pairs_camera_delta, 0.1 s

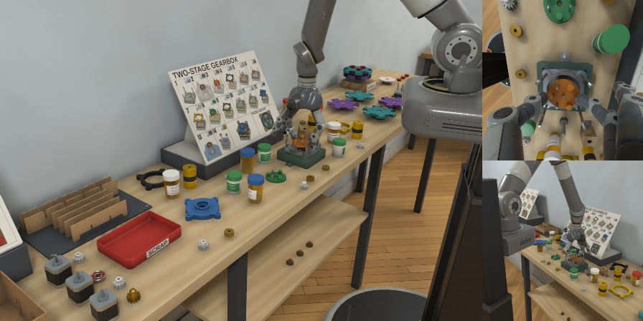R 209 -83 1465, 0 90 43, -78 -27 57, 52, tips 0 -39 176, 30 99 175, 0 36 177, -30 99 175. Base. Camera 647, 1 -90 -44

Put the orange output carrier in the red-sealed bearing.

position x=+0 y=+5 z=+2 rotation rx=+0.0 ry=+0.0 rz=+0.1 grip=-15 thumb thumb_x=+0 thumb_y=+11 thumb_z=-3 index index_x=+0 index_y=+0 index_z=+0 middle middle_x=+0 middle_y=-17 middle_z=-4 ring ring_x=+0 ring_y=+0 ring_z=+0
